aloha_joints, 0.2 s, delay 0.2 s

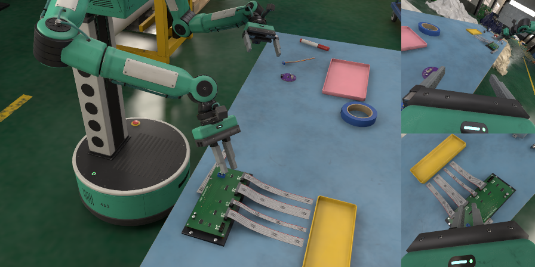R joints 77 70 -95 88 -131 55 72, 666 -599 97, 48 -36 -80, -60 -80 0, 18. L joints 12 10 -12 105 -115 64 -34, 597 52 101, 42 -85 -32, -82 -51 25, 110. Torso joints 658. Camera 886 -1382 841, -28 74 -62, 94 35 0
[0.209, 0.171, -0.202, 1.829, -2.004, 1.114, -0.595, 1.00, 1.339, 1.216, -1.659, 1.531, -2.289, 0.964, 1.265, 0.16, 0.658]

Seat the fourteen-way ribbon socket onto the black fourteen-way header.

[0.209, 0.171, -0.203, 1.829, -2.004, 1.114, -0.595, 1.00, 1.350, 1.128, -1.664, 1.600, -2.338, 1.249, 1.634, 0.20, 0.658]
